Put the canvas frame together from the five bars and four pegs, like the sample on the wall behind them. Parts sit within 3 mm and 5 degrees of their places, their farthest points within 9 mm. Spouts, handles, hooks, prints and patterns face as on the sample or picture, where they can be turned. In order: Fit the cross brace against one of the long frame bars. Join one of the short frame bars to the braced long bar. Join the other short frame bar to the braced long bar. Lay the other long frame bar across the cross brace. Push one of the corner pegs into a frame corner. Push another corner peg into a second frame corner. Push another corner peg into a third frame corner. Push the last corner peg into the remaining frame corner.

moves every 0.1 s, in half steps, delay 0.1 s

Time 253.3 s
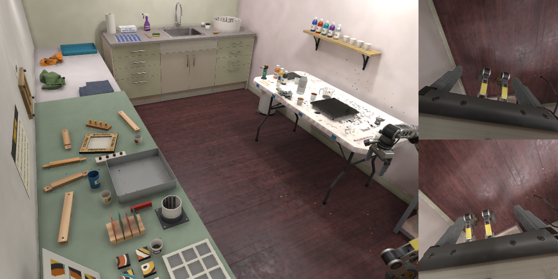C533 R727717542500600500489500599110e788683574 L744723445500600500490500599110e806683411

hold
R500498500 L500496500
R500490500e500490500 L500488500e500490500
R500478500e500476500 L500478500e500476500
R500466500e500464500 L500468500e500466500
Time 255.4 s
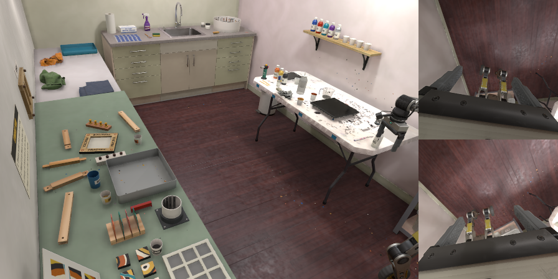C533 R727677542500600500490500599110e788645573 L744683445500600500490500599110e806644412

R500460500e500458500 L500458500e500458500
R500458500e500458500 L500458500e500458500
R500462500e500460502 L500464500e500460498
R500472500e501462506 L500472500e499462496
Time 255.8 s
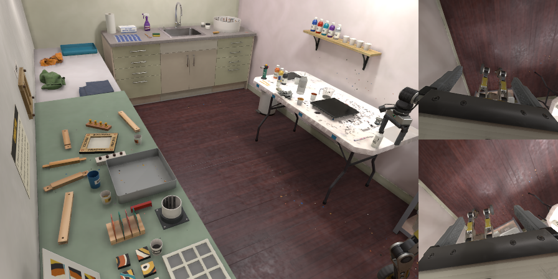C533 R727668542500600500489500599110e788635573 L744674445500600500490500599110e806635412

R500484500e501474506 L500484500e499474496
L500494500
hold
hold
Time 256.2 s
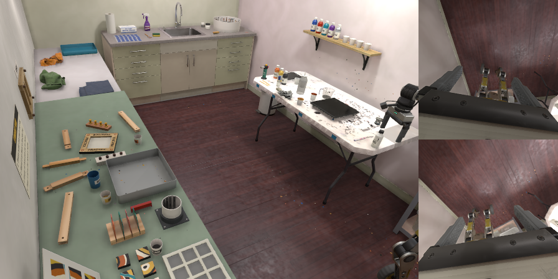C533 R727666542500600500490500599110e788632574 L744672445500600500490500599110e806632411

hold
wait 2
B503500498
B508500495
B513500492
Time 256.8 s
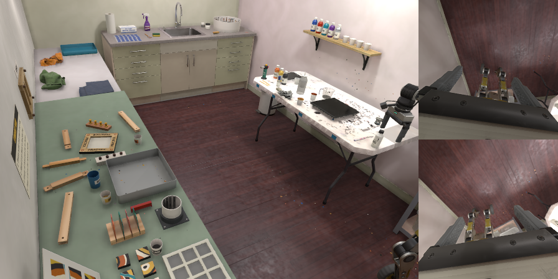C533 R727666542500600500490500599110e787632574 L743672445500600500490500600110e804632411

B518500489
R498500500 B523500485
B528499482
B533499479
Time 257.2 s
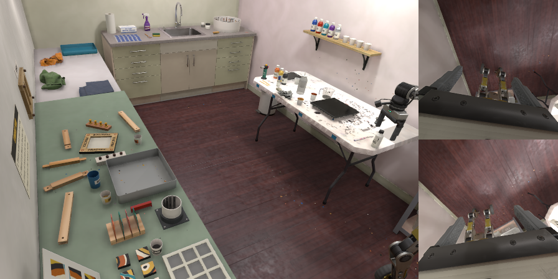C533 R720666546500600500494500600110e781632576 L733672449500600500494500600110e790632413

L498500502 B537499477
B541499474
B545499471
R500500502 B550499468
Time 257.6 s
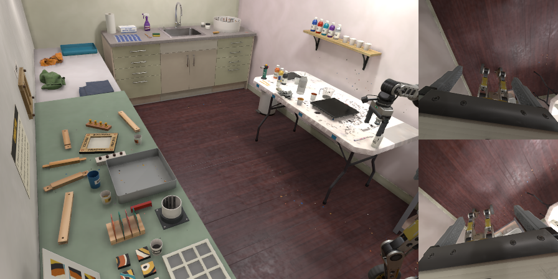C533 R707666555500600500501500600110e770632581 L712672457500600500501500600110e766632417

B554498466
B557498464
L498500502 B560498462
B562498460
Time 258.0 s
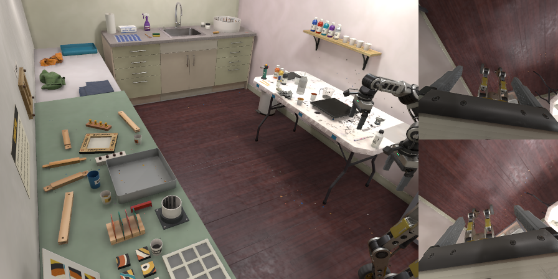C533 R690666570500600500512500599110e755632589 L685672471500600500512500599110e733632426

B565497458
B568497457
B570497456
B571497454
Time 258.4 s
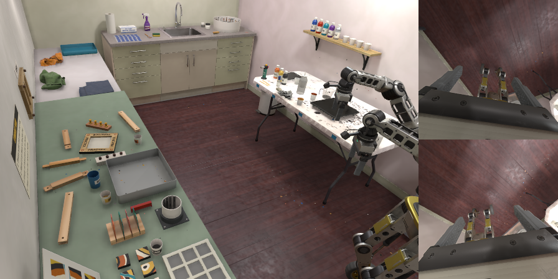C533 R672666589500600500524500597110e738632600 L654672493500600500524500597110e696632442

B573497453
B574497453
B575497453
B575497453
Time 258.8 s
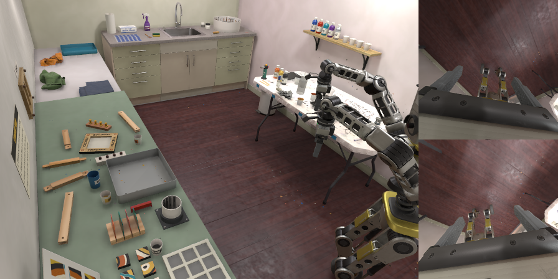C533 R654666613500600500538500593110e721632614 L623672520500600500538500592110e657632464

B574497452
B574497452
R502500502 B573497453
B572497454
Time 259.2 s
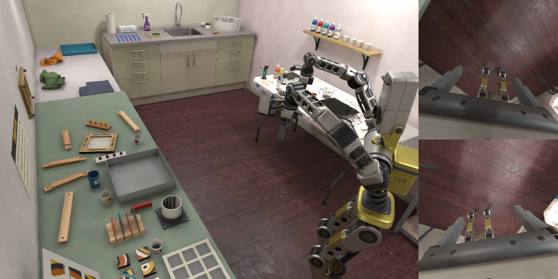C533 R640666640500600500551500586110e707632631 L596672552500600500551500586110e622632492

B571497455
B569497456
R500500500 B567497458
B565497459
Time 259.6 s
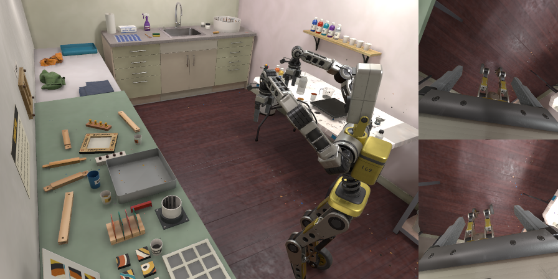C533 R631666667500600500562500579110e696632649 L575672586500600500562500578110e593632522

B562498461
B558498462
B555498465
B552498467
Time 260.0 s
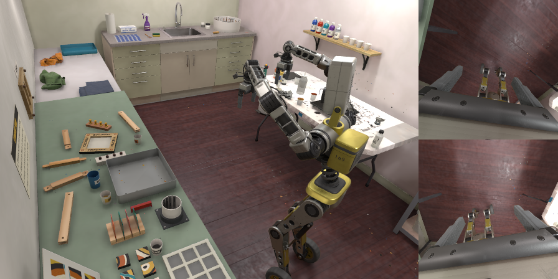C533 R626666691500600500571500571110e688632665 L561672617500600500571500570110e571632551

R500500500 L500500500 B548499470
B544499472
B539499475
B535499477
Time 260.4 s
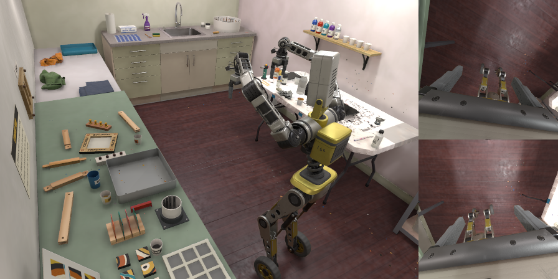C533 R623666710500600500577500564110e684632678 L552672642500600500577500564110e557632574

B530500480
B526500484
L499500496 B521500487
R500500498 B516500490
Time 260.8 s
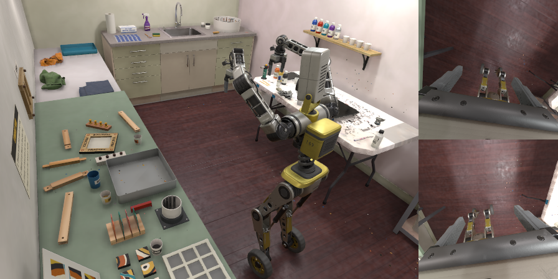C533 R623666722500600500580500560110e682632686 L548672658500600500580500559110e550632589

B511500493
R500498498 B506500496
B503500499
B504500502
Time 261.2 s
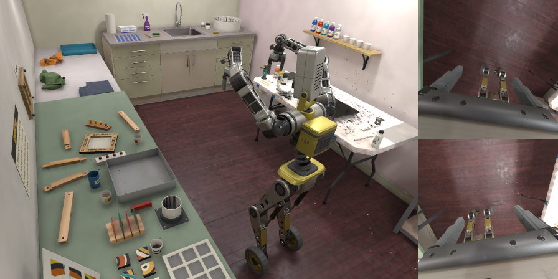C533 R623666726500600500581500558110e681632688 L547672663500600500582500558110e548632593

B509500505
B515500507
B521500508
B526500510
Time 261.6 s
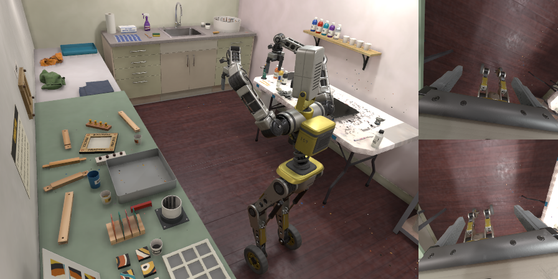C533 R618666729500600500580500559110e676632693 L543672665500600500581500559110e544632595

B530500513
B535501515
B539501516
B544501518
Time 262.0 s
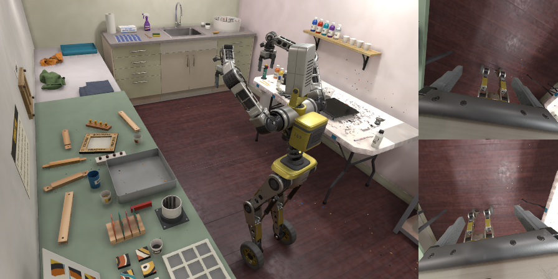C533 R605666738500600500578500563110e662632706 L532672672500600500578500562110e536632603

B548501520
R498502500 B552501522
B555501524
B558501525
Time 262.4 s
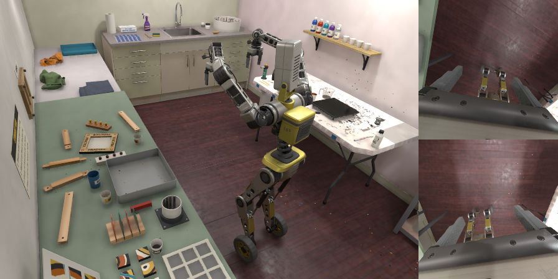C533 R582666752500600500574500567110e641632724 L514672682500600500574500567110e522632613

B561501526
B564502527
B567502528
B569502529
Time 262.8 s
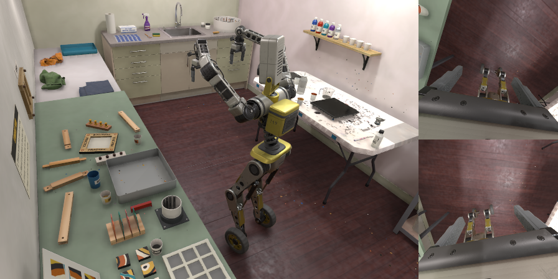C533 R553666768500600500568500573110e613632745 L491672692500600500569500573110e503632624

B571502530
B573502530
B574502531
B574502531
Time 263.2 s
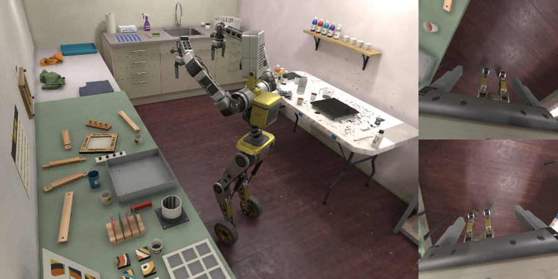C533 R518666783500600500561500579110e580632766 L463672702500600500562500579110e482632636

L500500498 B574502532
B574502532
B574502531
B574502530
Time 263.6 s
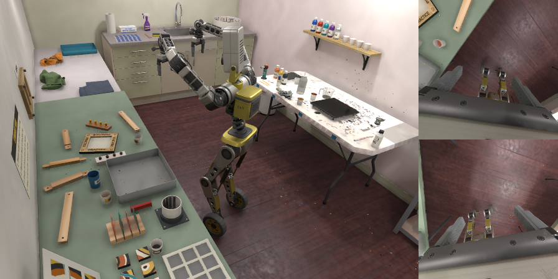C533 R481666795500600500553500585110e544632785 L434672709500600500554500584110e458632645

B573502530
B571502530
B569502530
B567502529
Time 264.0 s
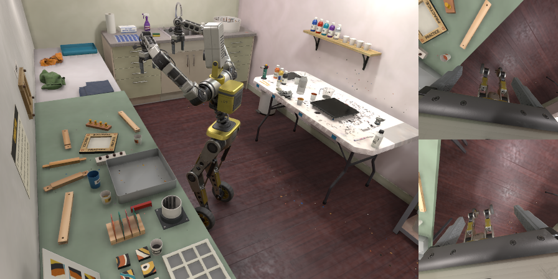C533 R443666804500600500546500589110e507632799 L404672714500600500546500589110e435632652

B564502527
B562501526
B559501525
B555501523
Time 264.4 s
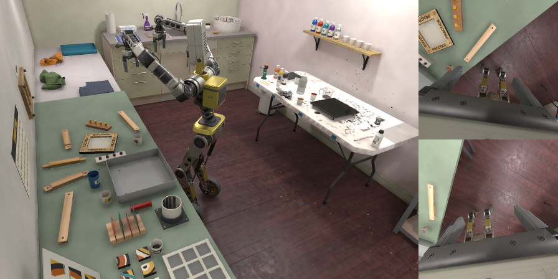C533 R409666808500600500538500592110e475632808 L378672715500600500538500592110e414632656

L500500500 B552501522
B548501520
B544501519
B539501517
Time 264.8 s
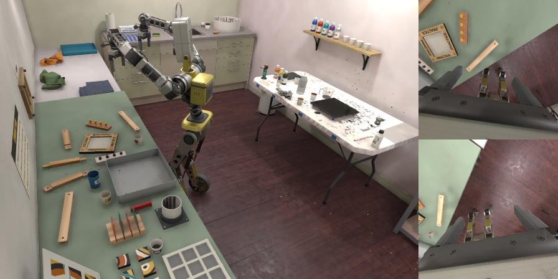C533 R382666810500600500532500595110e449632814 L357672715500600500532500595110e398632658

R502498500 B535501515
B530500512
B526500510
B521500509
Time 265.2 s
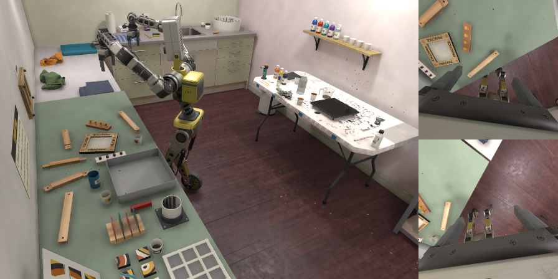C533 R364666810500600500528500596110e432632817 L343672714500600500528500596110e387632659

B516500507
B510500505
L502498502
B501500500
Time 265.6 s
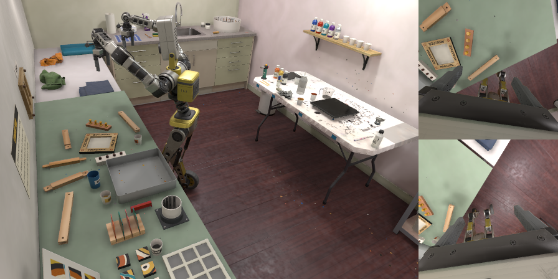C533 R357666810500600500526500597110e426632817 L338672713500600500526500596110e383632659

hold
B502500501
B504500502
B505500502
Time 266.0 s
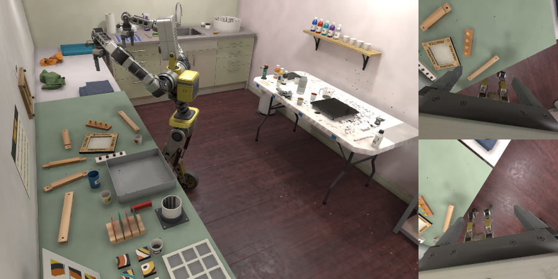C533 R357666810500600500526500597110e425632817 L338672713500600500526500596110e383632660

B505500502
B505500502
B506500502
B507500503
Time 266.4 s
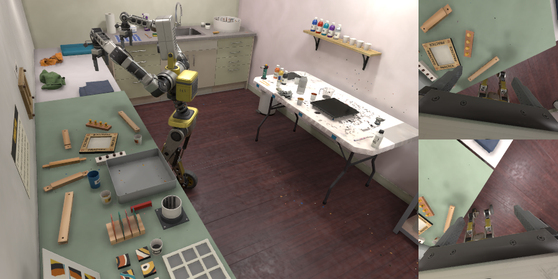C533 R354666810500600500525500597110e422632818 L335672713500600500526500597110e381632660

B508500504
B509500504
B509500503
B509500504
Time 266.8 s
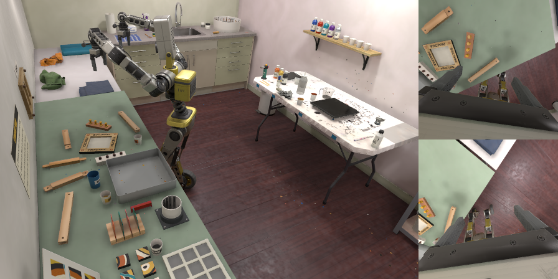C533 R350666809500600500524500597110e417632818 L332672713500600500525500597110e378632660

B510500504
B510500504
B510500504
B511500505
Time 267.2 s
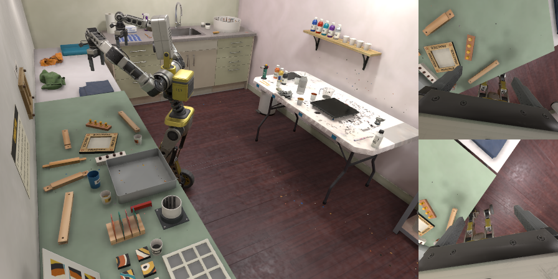C533 R344666809500600500523500597110e412632819 L328672712500600500523500597110e375632660

B511500505
B511500505
B511500504
B511500504
